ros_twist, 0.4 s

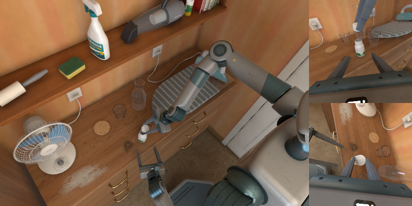R 568 126 1010, 40 34 -85, 89 -35 28, 42. L 492 179 909, 83 -42 -37, -45 -89 -1, 90. Camera 167 517 2121, 38 -40 -83, -63 -77 8

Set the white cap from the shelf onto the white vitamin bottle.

right_twist: {linear: {x: 0.010, y: 0.005, z: -0.077}, angular: {x: -0.02, y: -0.01, z: 0.00}}
right_gripper: {position: 0.032}
left_twist: {linear: {x: 0.000, y: 0.000, z: 0.000}, angular: {x: 0.00, y: 0.00, z: 0.00}}
left_gripper: {position: 0.090}
